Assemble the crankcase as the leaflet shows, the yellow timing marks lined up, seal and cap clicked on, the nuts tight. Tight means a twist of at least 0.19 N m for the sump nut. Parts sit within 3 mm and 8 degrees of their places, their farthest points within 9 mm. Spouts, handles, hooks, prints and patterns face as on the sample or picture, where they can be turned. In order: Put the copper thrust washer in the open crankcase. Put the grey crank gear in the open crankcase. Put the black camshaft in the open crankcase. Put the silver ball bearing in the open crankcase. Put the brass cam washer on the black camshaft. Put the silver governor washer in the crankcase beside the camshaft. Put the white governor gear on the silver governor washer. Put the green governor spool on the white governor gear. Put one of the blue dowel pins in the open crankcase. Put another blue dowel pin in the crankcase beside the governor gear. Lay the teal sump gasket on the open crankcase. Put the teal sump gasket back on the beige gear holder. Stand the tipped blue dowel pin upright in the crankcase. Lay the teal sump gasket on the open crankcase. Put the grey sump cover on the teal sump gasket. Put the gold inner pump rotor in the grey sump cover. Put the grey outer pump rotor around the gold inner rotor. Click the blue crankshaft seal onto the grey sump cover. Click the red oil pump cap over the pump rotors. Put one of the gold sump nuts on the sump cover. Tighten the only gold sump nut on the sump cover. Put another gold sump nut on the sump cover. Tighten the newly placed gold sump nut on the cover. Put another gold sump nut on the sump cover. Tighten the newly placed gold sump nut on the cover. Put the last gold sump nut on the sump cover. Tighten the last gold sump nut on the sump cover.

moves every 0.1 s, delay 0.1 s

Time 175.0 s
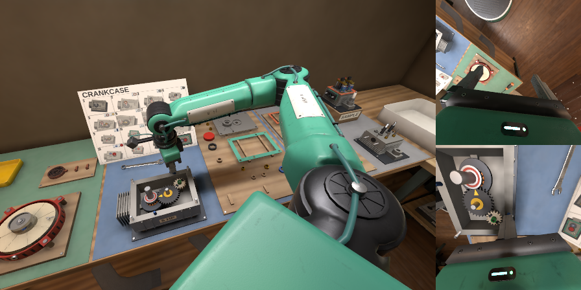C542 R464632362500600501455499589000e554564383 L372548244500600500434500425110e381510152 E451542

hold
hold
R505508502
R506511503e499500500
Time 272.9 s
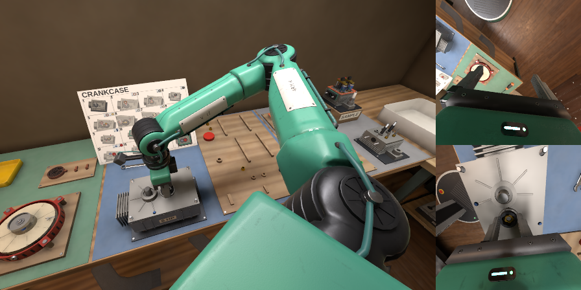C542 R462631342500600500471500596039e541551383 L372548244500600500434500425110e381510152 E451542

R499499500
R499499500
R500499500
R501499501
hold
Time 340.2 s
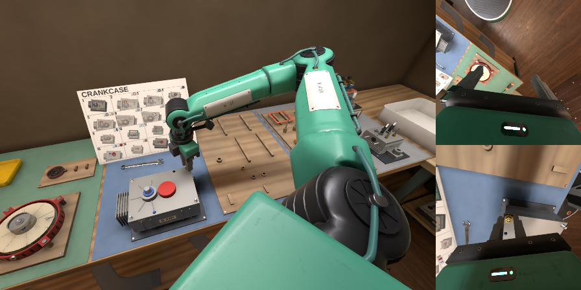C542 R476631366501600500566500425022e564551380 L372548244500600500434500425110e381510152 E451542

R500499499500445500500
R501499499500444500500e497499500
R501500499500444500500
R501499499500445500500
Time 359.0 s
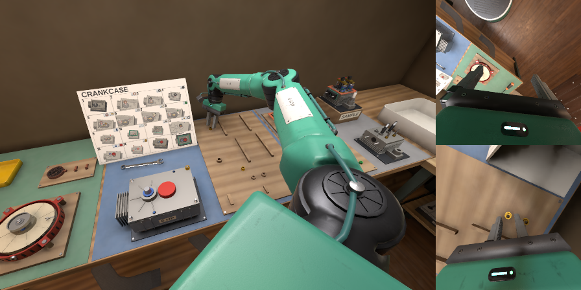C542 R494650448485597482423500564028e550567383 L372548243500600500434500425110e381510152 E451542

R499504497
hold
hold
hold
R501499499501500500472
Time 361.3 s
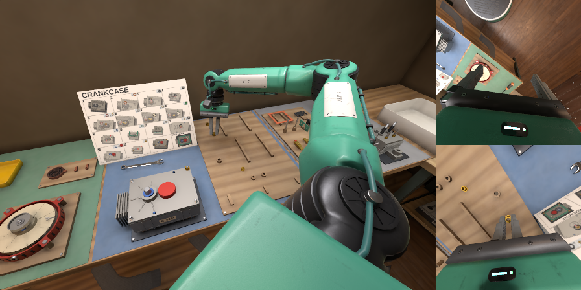C542 R498629404498597477400500506012e580557375 L372548244500600500434500425110e380510152 E451542

R484492446499482499500
R477492449499481500500
R473492452499481500500
R469492453500481500500
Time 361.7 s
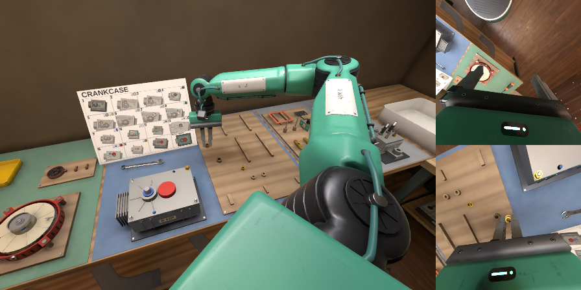C542 R489626383505597477402500480012e576555377 L372548244500600500434500425110e380510152 E451542

R468492454500482500500e464489511
R468493454499482500500e461487510
R468492455499481500500
R469492456500481500500
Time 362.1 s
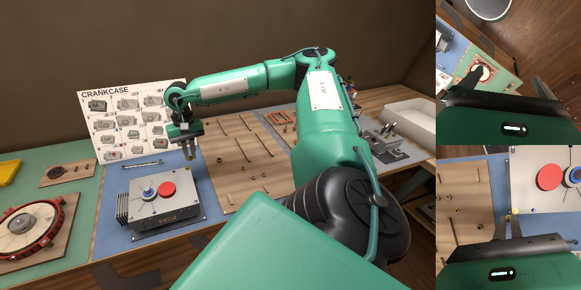C542 R476622365512597479411501454012e561550381 L372547244500600500434500425110e381510152 E451542

R468492455500481500500
R468493455500482500500
R468492455500482500500e446490501
R469492456499482501500e445489497
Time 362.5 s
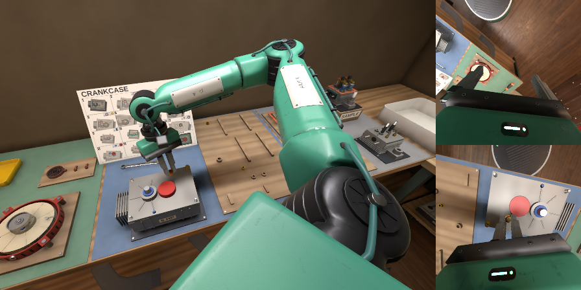C542 R462620347517597483427502432012e540547382 L372547244500600500434500425110e381510152 E451542

R469494456499481500500e443491494
R469497456500481500500e442496491
R469500457500482501500e443499488
R473505463500484501500e450502487
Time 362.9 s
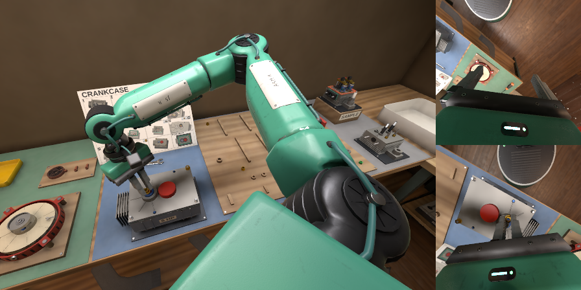C542 R449619329521597488448501415012e516544379 L372548244500600500434500425110e381510152 E451542

R479510471500487500500e459505488
R487510481499491500500e472507491
R494507490499495501500
R499503497
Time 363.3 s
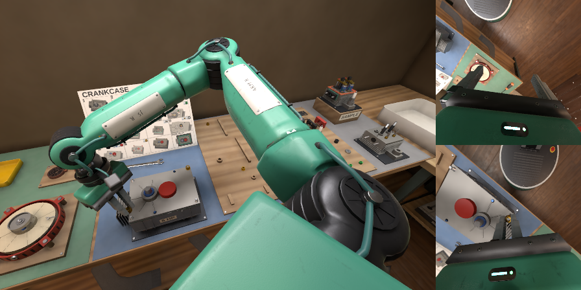C542 R442623320523597491461501408012e504546376 L372548243500600500434500425110e381510152 E451542

R501501499
hold
R501499500
hold
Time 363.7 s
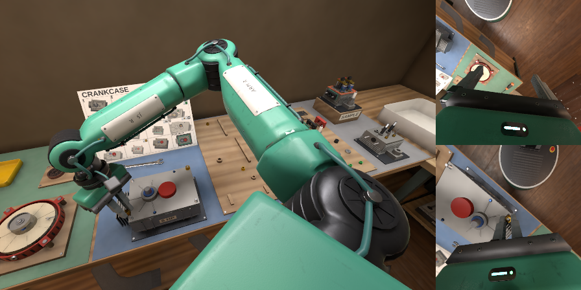C542 R442623319522597491461501408012e503546375 L372548243500600500434500425110e381510152 E451542

hold
R502500501
R502500502
hold
hold
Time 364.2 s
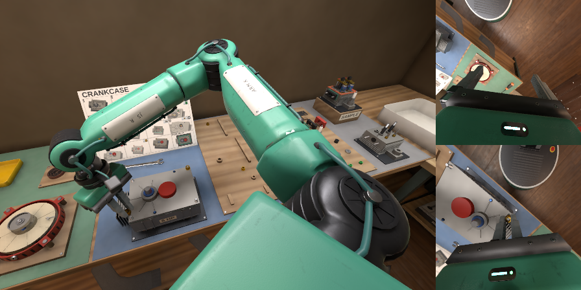C542 R442623320522597491461501408012e504546376 L372548243500600500434500425110e381510152 E451542

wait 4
R501504500
R502508499501500500500
R502511499
R501512500
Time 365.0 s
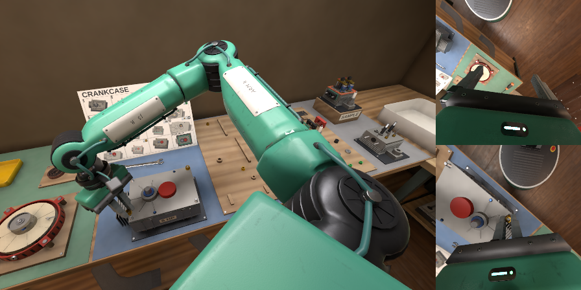C542 R442625320523597491461501408012e503547376 L372548243500600500434500425110e381510152 E451542

R501510500
R501508500
R501506500
R502505500
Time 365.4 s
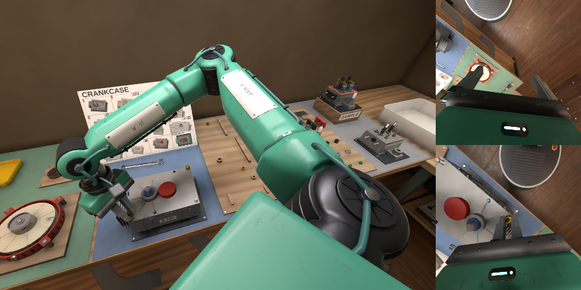C542 R442629320523597492461501408012e502550376 L372548243500600500434500425110e381510152 E451542

R502502501
hold
hold
R501502501502500504500
R501502501503500508500
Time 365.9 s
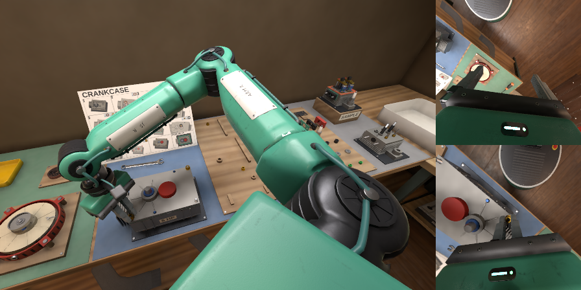C542 R442630320522597492461501408012e503550376 L372548244500600500434500425110e381510152 E451542

R501502501504500511500
R501502501504500511500
R501502501505500510500e507496502
R501502501504500509500
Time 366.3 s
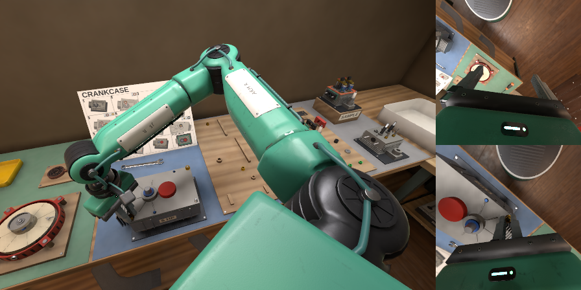C542 R441630320508600497461501408012e506549377 L372548244500600500434500425110e381510152 E451542

R501501501503500506500
hold
hold
hold
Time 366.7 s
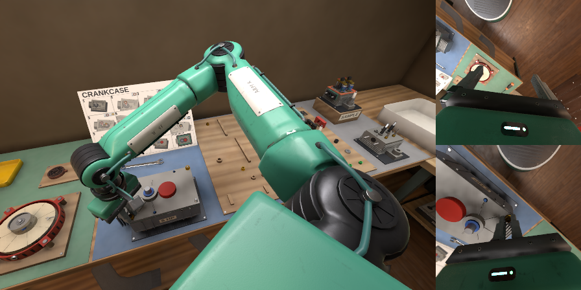C542 R441631320501600501461501408012e508548378 L372548244500600500434500425110e381510152 E451542

R501501501501522501500
R501501501501544501500e500499500
R501501501501555500500
R501501501501557500500
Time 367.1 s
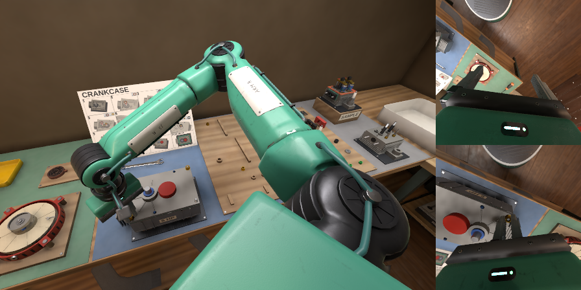C542 R441630320501600501422502438012e508547378 L372548244500600500434500425110e381510152 E451542

R501501501501557501500e500499500
R501501501501556501500
R501501501501556501500
R501500501501557500500e499500500
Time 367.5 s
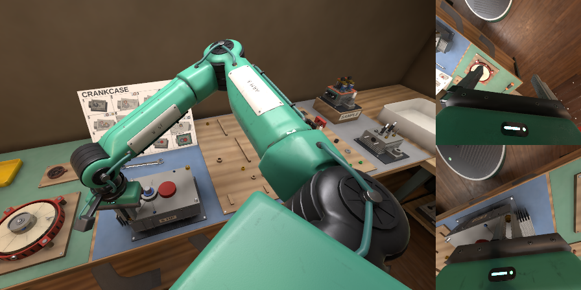C542 R441630320501600501400501503012e508547377 L372548244500600500434500425110e381510152 E451542

R501500500500557500500
R501500500501556501500e500497500
R501500500501556501500
R501500500501556500500
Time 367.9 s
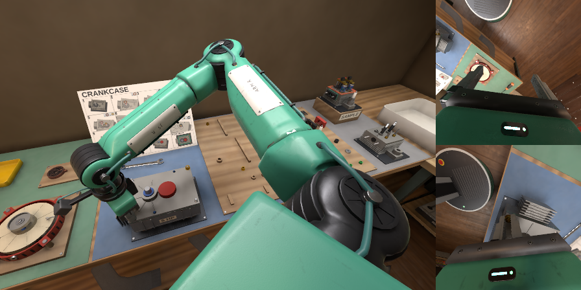C542 R441630320501600501441500581012e508546377 L372548244500600500434500425110e381510152 E451542

R501500500501556500500
R501500500501556501500e498498499
R501499500501556501500
R501499500501556501500
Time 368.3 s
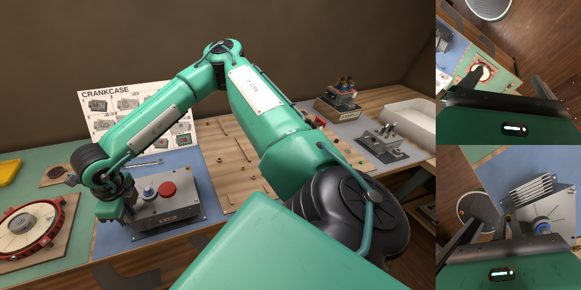C542 R441631320501600501507499600012e507547377 L372548244500600500434500425110e381510152 E451542

R501499500501556501500e500499500
R501499500501556501500
R501499500501555500500e499499500
R501499500501555500500
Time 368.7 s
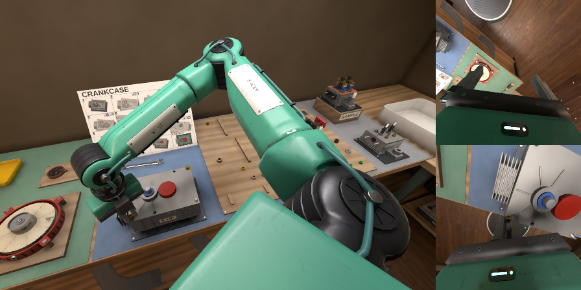C542 R441631320501600501583499556012e507546377 L372548243500600500434500425110e381510152 E451542

R501499500501556501500e500497500
R501498500501556501500
R501498500501556500500e498497499
R501498499500551500500
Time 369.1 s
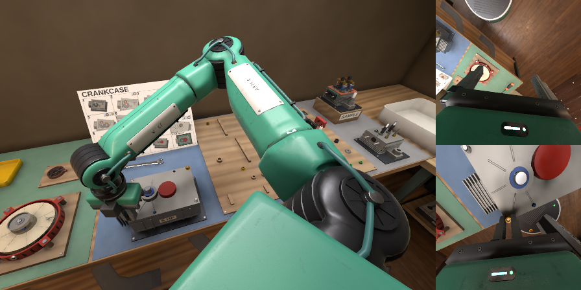C542 R442630320501600501599499490012e507545377 L372548243500600500434500425110e381510152 E451542

R501498499500534501500
hold
R501498500500502500500
hold
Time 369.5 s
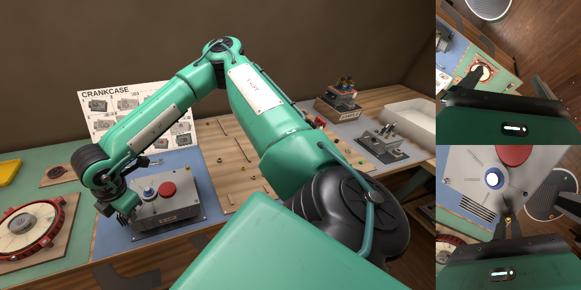C542 R442631320501600501588500452012e507545377 L372548243500600500434500425110e381510152 E451542

R501498500500500500510
hold
hold
hold
R502500499500496500500
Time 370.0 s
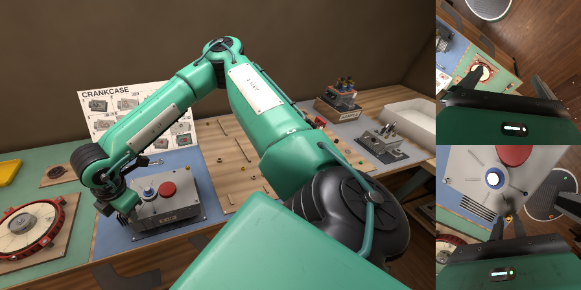C542 R441630320501600501588500452022e507545377 L372548243500600500434500425110e381510152 E451542

R502500499500478500500
R501499500500458500500e500499500
R501499500499446500500
R501499500499444500500
